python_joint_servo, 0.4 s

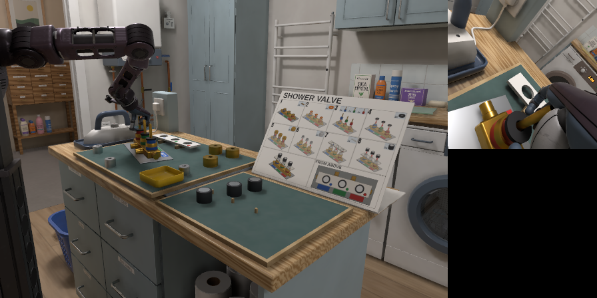R joints 50 101 -88 123 -152 56 -75, 317 -468 80, 0 0 -100, 64 -77 0, 26, tips 13 13 91, 14 66 91, 6 37 54, -9 35 48, -18 35 44. Torso joints 712. Base. Camera -1058 -428 372, 93 -26 -27, -27 -96 0
arm.servo_j([0.869, 1.760, -1.538, 2.146, -2.653, 0.970, -1.313])
arm.gripper.move(0.026)
arm.move_thumb(0.013, 0.013, 0.091)
arm.move_index(0.014, 0.066, 0.091)
arm.move_middle(0.006, 0.037, 0.054)
arm.move_ring(-0.009, 0.035, 0.048)
arm.move_little(-0.018, 0.035, 0.044)
torso.move(0.712)
base.move(0.000, 0.000, 0.000)

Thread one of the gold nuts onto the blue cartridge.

arm.servo_j([0.877, 1.784, -1.510, 2.167, -2.616, 0.982, -1.346])
arm.gripper.move(0.027)
arm.move_thumb(0.013, 0.012, 0.091)
arm.move_index(0.013, 0.067, 0.091)
arm.move_ring(-0.009, 0.036, 0.048)
